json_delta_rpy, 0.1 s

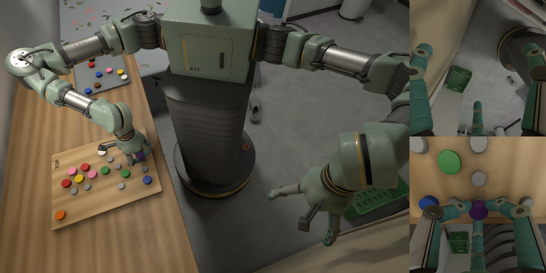R 374 -201 835, -1 0 -100, -100 -6 0, 25, tips 0 -19 145, 19 11 146, -18 11 146. L 496 330 1041, 0 0 -100, 0 -100 0, 142, tips 0 82 147, 71 -41 147, -71 -41 147. Base. Camera 683 151 1574, -50 -15 -85, -23 97 -4

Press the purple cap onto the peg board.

{"right": {"position": {"x": -0.3, "y": -0.1, "z": -4.5}, "grip": 0.08}}
